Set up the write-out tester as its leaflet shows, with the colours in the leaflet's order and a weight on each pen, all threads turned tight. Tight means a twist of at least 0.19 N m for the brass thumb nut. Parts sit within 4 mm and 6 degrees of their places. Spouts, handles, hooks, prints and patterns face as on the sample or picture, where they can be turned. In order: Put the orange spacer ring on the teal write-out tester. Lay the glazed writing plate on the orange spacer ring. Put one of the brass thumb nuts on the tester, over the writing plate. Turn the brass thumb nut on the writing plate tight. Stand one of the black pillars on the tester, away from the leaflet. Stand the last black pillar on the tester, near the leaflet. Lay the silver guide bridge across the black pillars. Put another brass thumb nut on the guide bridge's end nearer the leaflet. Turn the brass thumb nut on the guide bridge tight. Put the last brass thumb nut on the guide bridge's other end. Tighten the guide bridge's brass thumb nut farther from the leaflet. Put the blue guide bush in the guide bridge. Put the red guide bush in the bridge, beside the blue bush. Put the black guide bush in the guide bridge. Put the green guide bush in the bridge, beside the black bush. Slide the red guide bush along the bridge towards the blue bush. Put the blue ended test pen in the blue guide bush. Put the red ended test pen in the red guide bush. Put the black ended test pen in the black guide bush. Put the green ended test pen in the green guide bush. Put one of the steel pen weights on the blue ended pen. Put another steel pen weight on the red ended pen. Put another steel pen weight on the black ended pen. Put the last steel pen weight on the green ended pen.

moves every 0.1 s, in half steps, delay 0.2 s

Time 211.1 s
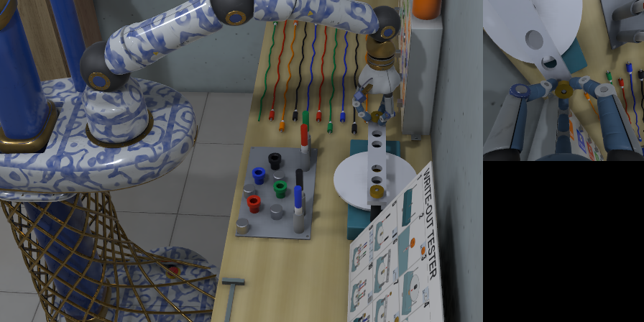C543 R563795594500600500478500598024t500481646i518509646m482511646e487707584

R500498500500614498500i484496493
R500498500500614498500
R502498500500614500500
R502498500500614500500
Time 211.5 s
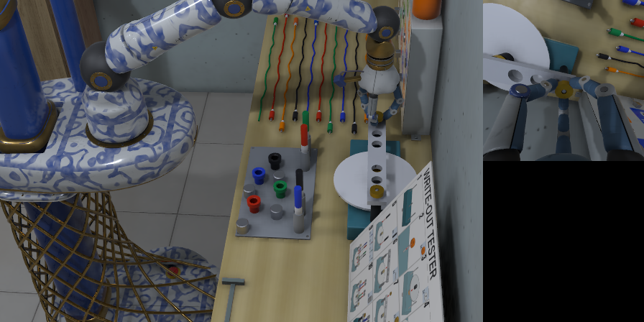C543 R563795594501600500558500581024t500481646i518509646m482511646e486706589

R502498500500612500500m513491494
R502498498500612500500
R502498498500614500500
R502498498500614498500
